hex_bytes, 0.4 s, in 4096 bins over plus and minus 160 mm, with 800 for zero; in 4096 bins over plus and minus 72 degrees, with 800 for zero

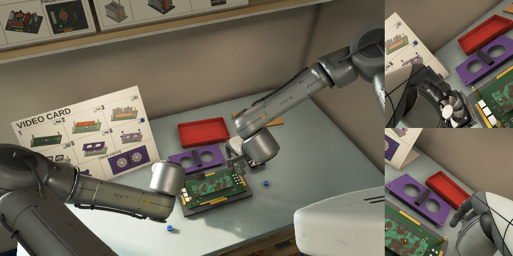R 115 802 607, 0 100 0, -31 1 95, 35, tips 14 16 126, 16 87 128, 6 47 80, -11 43 71. L -95 808 527, 0 100 0, 32 0 -95, 57, tips 13 -15 134, 26 -88 136, 7 -89 135, -11 -47 60. Base. Camera 1734, -2 72 70, 100 3 0

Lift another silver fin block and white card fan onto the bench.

8AB7AD951800800800AE38078247DF8007EF7EF80C8037F88008008005417EAAF080A7FB802975800800800800800800800800800800800800800800800
